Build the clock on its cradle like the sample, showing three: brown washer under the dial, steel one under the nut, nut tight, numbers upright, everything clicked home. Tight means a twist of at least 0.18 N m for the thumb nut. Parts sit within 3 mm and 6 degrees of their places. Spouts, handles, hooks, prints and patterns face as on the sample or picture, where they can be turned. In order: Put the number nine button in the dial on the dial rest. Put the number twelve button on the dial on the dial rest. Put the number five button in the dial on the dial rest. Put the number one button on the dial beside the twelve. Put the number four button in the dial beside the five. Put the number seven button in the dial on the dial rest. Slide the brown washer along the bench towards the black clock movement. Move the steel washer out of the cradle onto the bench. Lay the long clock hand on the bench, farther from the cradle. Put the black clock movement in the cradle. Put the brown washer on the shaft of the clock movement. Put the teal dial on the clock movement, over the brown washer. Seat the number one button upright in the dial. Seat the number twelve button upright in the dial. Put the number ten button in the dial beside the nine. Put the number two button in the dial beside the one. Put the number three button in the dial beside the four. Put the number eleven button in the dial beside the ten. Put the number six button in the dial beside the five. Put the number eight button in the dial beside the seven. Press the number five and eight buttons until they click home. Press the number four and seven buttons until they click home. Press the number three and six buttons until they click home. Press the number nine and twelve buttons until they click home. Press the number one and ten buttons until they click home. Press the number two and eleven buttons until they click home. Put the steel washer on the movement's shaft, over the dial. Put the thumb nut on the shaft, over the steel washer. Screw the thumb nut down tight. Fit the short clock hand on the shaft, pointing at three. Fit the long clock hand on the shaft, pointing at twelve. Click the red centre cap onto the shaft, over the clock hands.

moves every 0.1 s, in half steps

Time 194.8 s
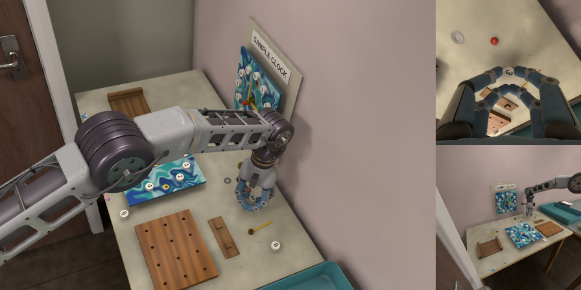C546 R544718408494599490591502459016t518484646i518517646m482506646r482496646e471628366

R403478515507420498500
R403480515504418499500
R403482515503416499500
R405484513501416498500
R405480513501416498500
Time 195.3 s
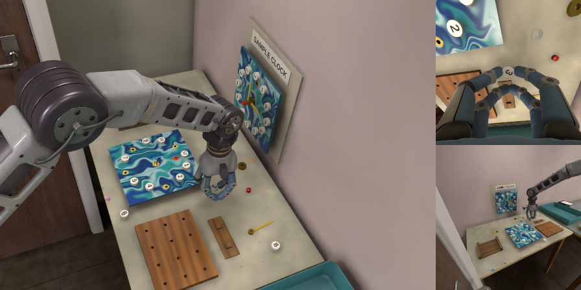C546 R518713412503600492593500536016t518484646i518517646m482506646r482496646e454603366

R404482517499416497500
R402482517499418497500
R405484515497422497500
R414488512496430499500
R438500509496448499500
